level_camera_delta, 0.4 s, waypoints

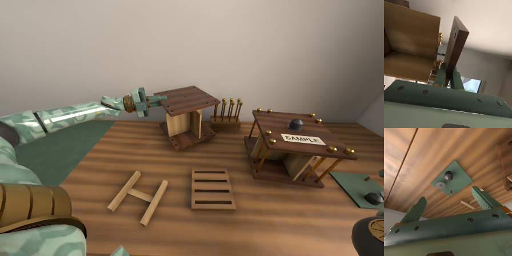R 582 311 172, 21 94 27, -81 1 59, 110. L -119 235 512, 97 0 26, 0 -100 0, 12. Base. Head 36 37. Camera 1214, 0 60 80, 100 0 0

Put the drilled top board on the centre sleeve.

R500500500 L500507500500500499488 B500500500
